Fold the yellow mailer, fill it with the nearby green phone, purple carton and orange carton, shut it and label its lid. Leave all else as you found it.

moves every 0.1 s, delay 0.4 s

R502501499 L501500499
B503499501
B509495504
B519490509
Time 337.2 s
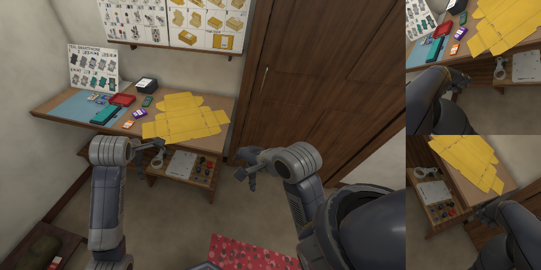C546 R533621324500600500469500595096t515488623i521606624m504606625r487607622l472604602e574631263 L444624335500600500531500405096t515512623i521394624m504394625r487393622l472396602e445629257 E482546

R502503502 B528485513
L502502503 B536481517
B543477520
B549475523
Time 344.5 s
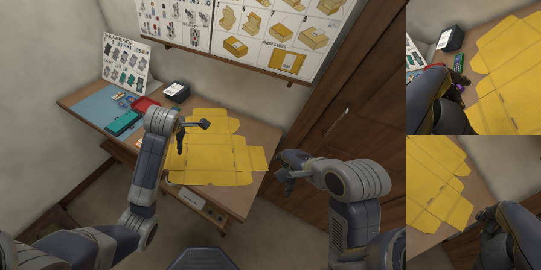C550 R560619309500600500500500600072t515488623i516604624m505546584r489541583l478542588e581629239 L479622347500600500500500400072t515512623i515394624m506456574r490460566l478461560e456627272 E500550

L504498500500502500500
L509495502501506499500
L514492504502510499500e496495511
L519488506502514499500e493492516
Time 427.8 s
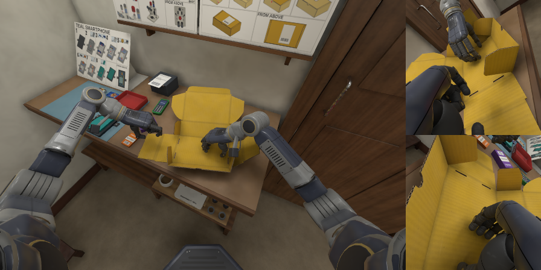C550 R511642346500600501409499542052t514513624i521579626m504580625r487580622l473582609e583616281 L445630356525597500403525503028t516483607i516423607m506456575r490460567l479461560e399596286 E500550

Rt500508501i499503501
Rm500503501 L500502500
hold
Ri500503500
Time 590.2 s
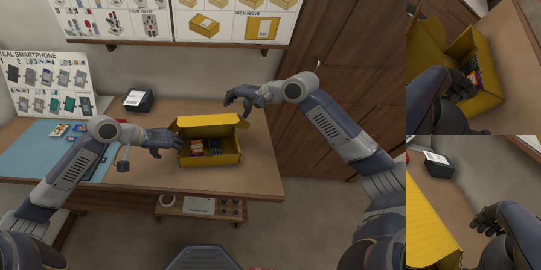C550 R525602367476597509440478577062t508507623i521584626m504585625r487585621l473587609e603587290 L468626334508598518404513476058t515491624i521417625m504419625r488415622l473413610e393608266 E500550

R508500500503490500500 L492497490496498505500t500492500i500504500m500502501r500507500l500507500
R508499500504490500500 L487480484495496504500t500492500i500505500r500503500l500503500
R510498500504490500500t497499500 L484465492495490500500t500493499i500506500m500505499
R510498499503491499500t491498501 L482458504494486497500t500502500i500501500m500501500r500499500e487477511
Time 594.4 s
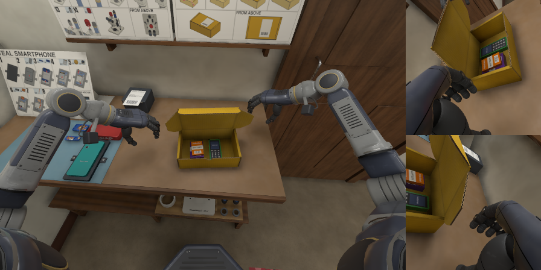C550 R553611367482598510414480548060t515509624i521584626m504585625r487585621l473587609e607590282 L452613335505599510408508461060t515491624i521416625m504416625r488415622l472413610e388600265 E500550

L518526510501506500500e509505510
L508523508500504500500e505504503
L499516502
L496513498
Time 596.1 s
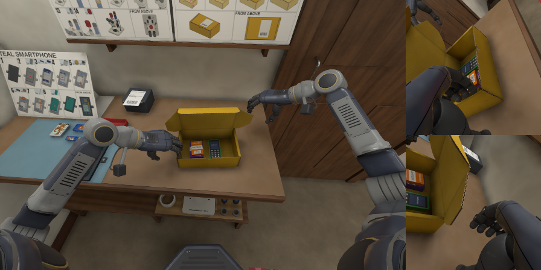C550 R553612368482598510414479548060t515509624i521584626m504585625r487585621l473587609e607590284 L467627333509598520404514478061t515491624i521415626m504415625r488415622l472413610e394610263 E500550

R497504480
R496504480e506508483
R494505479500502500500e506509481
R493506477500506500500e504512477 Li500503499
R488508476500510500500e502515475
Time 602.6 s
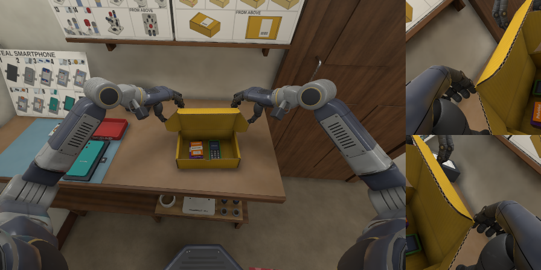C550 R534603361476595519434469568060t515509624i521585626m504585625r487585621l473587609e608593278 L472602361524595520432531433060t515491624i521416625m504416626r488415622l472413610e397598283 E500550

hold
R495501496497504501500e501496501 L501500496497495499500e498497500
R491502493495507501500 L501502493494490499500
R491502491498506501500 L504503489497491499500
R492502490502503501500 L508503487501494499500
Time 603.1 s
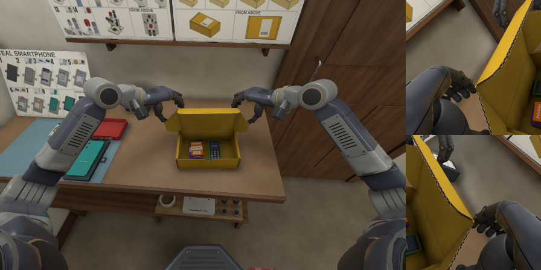C550 R534602360476595519434469568060t515509624i521585626m504585625r487585621l473587609e608593278 L472602361524595520432531433060t515491624i521416625m504416626r488415622l472413610e397598283 E500550

R492501492503501500500 L510502489503498499500
R491501493503499500500 L512501491503501500500
R489501495503495499500 L513501494502504501500
R488500497502493498500 L514500496502507501500
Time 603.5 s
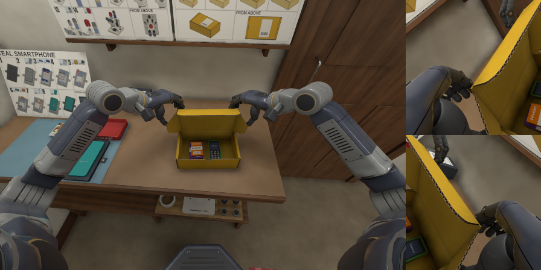C550 R531604357475595518440470574061t514509624i521585626m504585625r487585621l473587609e609594277 L474603357523595519442529424060t515491624i521416625m504416626r488415622l472413610e396599281 E500550

R489499499502493499500 L514499497502508501500
R491499499502493499500t502501500 L512499499502507502500
R494499498t502502500 L507499499501504501500
Lt502498500
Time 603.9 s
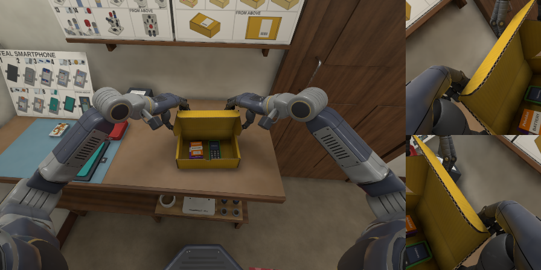C550 R526604356476595520435469569061t514508624i521585626m504585625r487585621l473587609e607595278 L480604355524595521437531429061t514492624i521416625m504416626r488415622l472413610e398600282 E500550

Rt501505500i500499500m500499500r500495500l500495500 L500500499
R500500499t501511500i499496500m500497500 Lt502497500
Rt501515499i499493499m500496499 Lt502496500
Rt501511499i500495499
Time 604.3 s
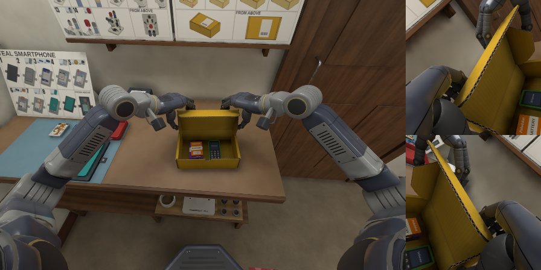C550 R524604355476595520431468565062t514508624i521585626m504585625r487585621l473587609e607594279 L483604355523595521432531434062t514493624i521416625m504416626r488415622l472413610e399599284 E500550

Rt500506500i500494500m500496500r500496500l499496500 Lt501496501
Rt500502500r500494500l499495500
Rl500495500
Rt500501500i501496500
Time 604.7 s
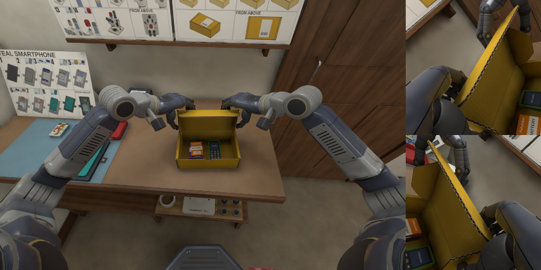C550 R524604355475595520431468565050t515516624i520582625m504581625r487580621l473582609e607594279 L483604355524595521432531433061t515492624i521415625m504416626r488415622l472413610e399599284 E500550

Rt499501500i501497500 Lt501499500m500501499r500501500
R500501497502499500500t499501500i501498500 L500501497502501500500t500495499i500503500m500502499r500506500l500506500
R501504492506498499500 L500504492507502501500t500490499i500506500m500503499
R501507486510497499500t500501500e503514479 L500507486510502501500t500487499i500507500m500503500e496514480
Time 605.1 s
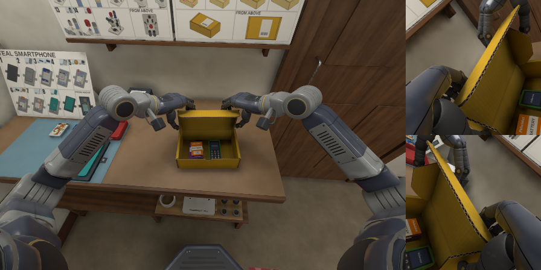C550 R524604356475595520431468565050t515515624i521581626m504578625r487575621l473577609e607594279 L483604355524595521432531433060t515491625i521415625m504416626r488415622l472413610e399599284 E500550

R501510483512497500500e502519472 L500510483511502501500t501493500i500504500m500502500
R501512483512497499500 L500512483512503501500t501495500i500505500m500504500r500505500l500504500
R500511487511496498500t501502500 L500511486511504502500t501498500r500505500l500505500
R499510490510495498500 L501510490511506503500t501498500
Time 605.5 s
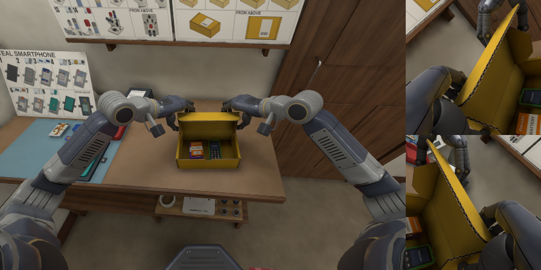C550 R524605354476594526429465561051t514514624i521581626m504578625r487575621l473576609e607596277 L483605353523594527431535437055t515488624i521418625m504418625r488421622l473419610e399601281 E500550

R499510491511494497500 L501510491511507504500t501499500i500503500r500502500
R500511490511494497500 L500512490510506503500t500499500
R500516489512496498500 L499517489511503502500i500501500
R500517489511499499500 L500518489511501501500
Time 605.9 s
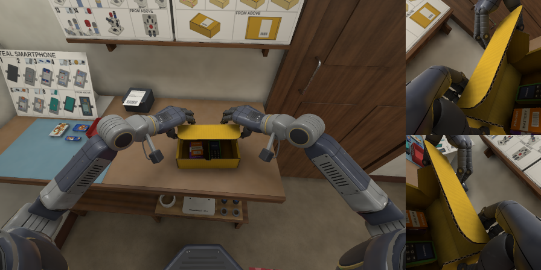C550 R524611348475587542425455548052t514512625i521580626m504578625r487575621l473576609e607606263 L483610347523587543426545450049t515486624i521420625m504422625r488426622l472424610e398611267 E500550

R500510493506500500500 L501510494507500500500t500498500
R499503498
L500501500t500498500
Li501500500
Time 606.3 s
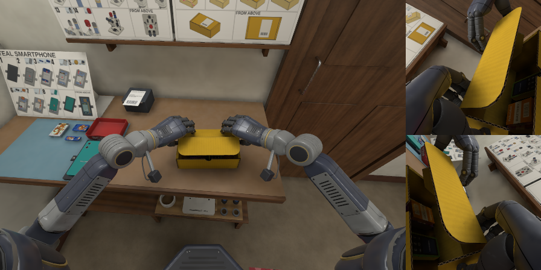C550 R524616344475580554421451537052t514512625i521580626m504578625r487575621l473576609e605611253 L483616344523580555422549461051t515488625i520421625m504423625r488427622l472424610e399615258 E500550

Lt500498500
hold
Lt501498500
hold
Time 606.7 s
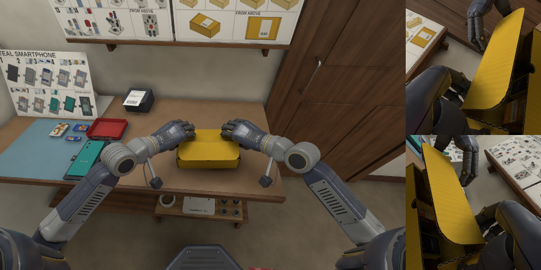C550 R524617344475578557421449535052t514512625i521580626m504578625r487575621l473576609e604613249 L483617343523578558422550463052t515488625i520421625m504423625r488427622l472424610e400618252 E500550

R505492500 L500500502496501499500t500499500
R512481500 L499502506489503496500t499500500
R514474494495503500500t500501500i500501500 L499503509485504494500t500502500i500498500m500498500r500498500l500498500
R511472485489507500500t500498500m500502500r500506500l500506500 L499503510485504494500t500503500i500497500m500496500r500496500l500496500
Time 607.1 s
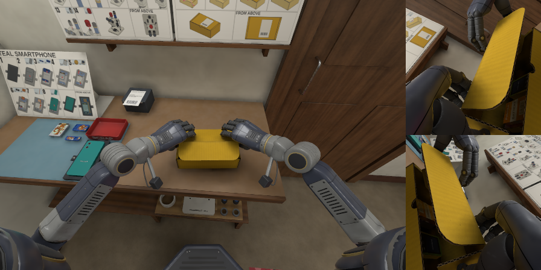C550 R524617344475578557421450535052t514512625i521580626m504578625r487575621l473576609e604613249 L483617343523578558422550463052t515489625i521420625m504423625r488427622l472424610e400618253 E500550

R506472480487510501500t500489500i500510500m500511500r500515500l500512500 L499503509485503494500t501504500i500495500m500495500r500495500l500495500
R502474479487512501500t500482500i500517500m500519500r500520500l500517498 L499503508486501495500t501504500i500494500m500493500r500490500l501493500
R492481483488513502500t501483500i499517500m500518500r500516500l500514497e504487526 L499506507488497498500i500496500r500489500l501494500e498490516
R481490490489514504500r500511500 L499510505491492503500t501501500r500492500
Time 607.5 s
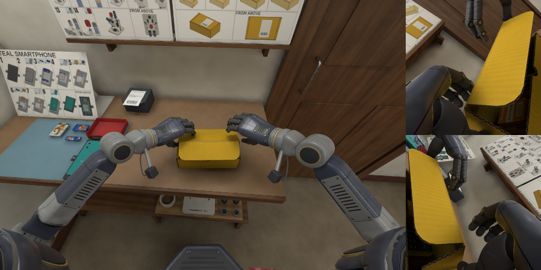C550 R530608341478583551423453543051t514514625i522580626m504578625r487576621l473578609e608608251 L483619346532586540423548457056t514491625i521419625m504421625r488425622l472422610e396611262 E500550

R473496495491515505500l500505498 L499511503495492505500l500498500
R469498498493516505500l499504498 Ll499497500
R467499499493517505500 Ll499497499
R468500498493517505500 Li500502500
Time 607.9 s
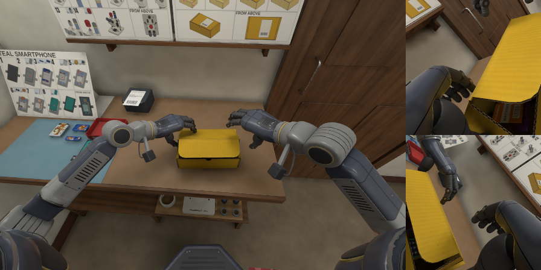C550 R526600333483591539435460565089t515495625i521599626m504598625r487597621l473596606e609604262 L482621349533591525427541445064t515493624i521413625m504414625r488413622l473414610e395607269 E500550

R477500498495512504500l500500501 Lt500504500
R490499499l500500501 Li500503500l500499500
Lt499505500
R501500499500500500500 Lt499506500
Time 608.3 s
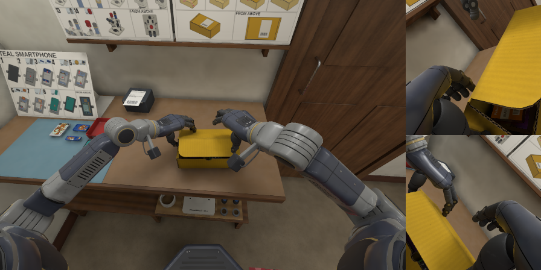C550 R513600332486594532457465583090t515494625i521599626m504599625r487599622l472600605e596605283 L482621349530592524428538442064t515492624i521412625m504414625r488413622l472412609e395606271 E500550

hold
Lt499506500i500503500
hold
R500500500 Lt499507500i500503500
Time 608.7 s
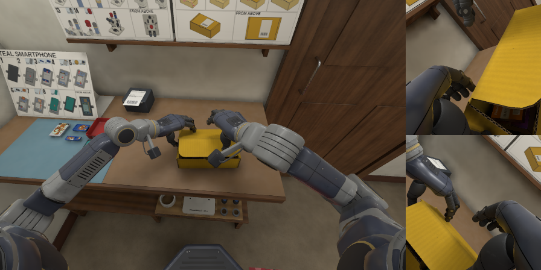C550 R510599332486594531461465585090t515494625i521599626m504599625r487599622l472599605e593605287 L482621349529593524428538442064t515492624i521412625m504414625r488413622l472410609e395606271 E500550

hold
Lt499508500i500503501
R499500500
hold
R500500500 Lt499508500i500503500
R498502501e501498501
R490510502502502501500e495504500 Lt500504500i500500499r500502500l500502500
R485518505503503501500 Lt500495500i500501500m500502500r500505500l500505500
